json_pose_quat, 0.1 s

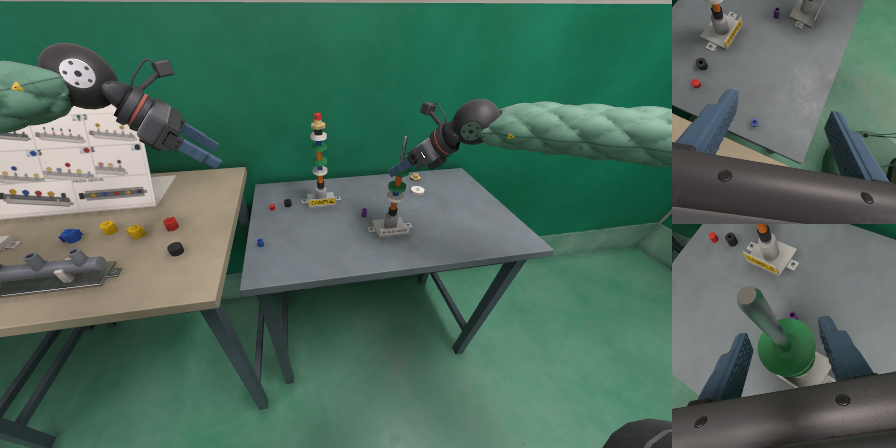R 739 -297 219, 53 46 -71, 65 -76 0, 61. L 687 146 317, 16 -69 -71, -97 -23 0, 80. Camera 144 -16 545, 76 -14 -64, -18 -98 0
{"right": {"position": [0.739, -0.297, 0.219], "rotation": [0.134, -0.866, -0.323, -0.358], "gripper": 0.061}, "left": {"position": [0.687, 0.146, 0.317], "rotation": [0.238, 0.723, -0.575, 0.299], "gripper": 0.080}}

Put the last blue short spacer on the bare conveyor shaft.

{"right": {"position": [0.732, -0.302, 0.219], "rotation": [0.133, -0.866, -0.323, -0.358]}, "left": {"position": [0.688, 0.146, 0.317]}}
